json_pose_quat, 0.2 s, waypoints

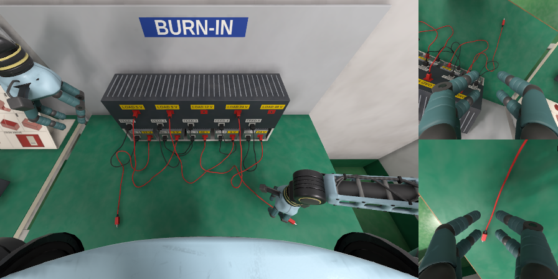R 237 -242 77, 0 0 -100, 93 -36 0, 23, tips 18 -20 131, 19 19 131, -19 20 131, -19 -20 131. L 389 348 383, 0 0 -100, -42 91 0, 28, tips 18 22 131, 19 -22 131, -19 -22 131, -19 22 131. Base. Head 0 57. Camera 123 0 685, 55 0 -84, 0 -100 0
{"right": {"position": [0.237, -0.242, 0.077], "rotation": [0.000, -0.825, -0.564, 0.003], "gripper": 0.023, "thumb": [0.018, -0.020, 0.131], "index": [0.019, 0.019, 0.131], "middle": [-0.019, 0.020, 0.131], "ring": [-0.019, -0.020, 0.131]}, "left": {"position": [0.389, 0.348, 0.383], "rotation": [0.001, 0.216, -0.976, 0.000], "gripper": 0.028, "thumb": [0.018, 0.022, 0.131], "index": [0.019, -0.022, 0.131], "middle": [-0.019, -0.022, 0.131], "ring": [-0.019, 0.022, 0.131]}, "base": [0.000, 0.000, 0.000], "head": [-0.001, 0.988]}

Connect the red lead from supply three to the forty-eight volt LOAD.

{"right": {"position": [0.213, -0.287, 0.068], "rotation": [-0.002, -0.880, -0.475, -0.001], "thumb": [0.019, -0.020, 0.131]}, "left": {"rotation": [0.001, 0.216, -0.976, -0.001], "gripper": 0.029}}
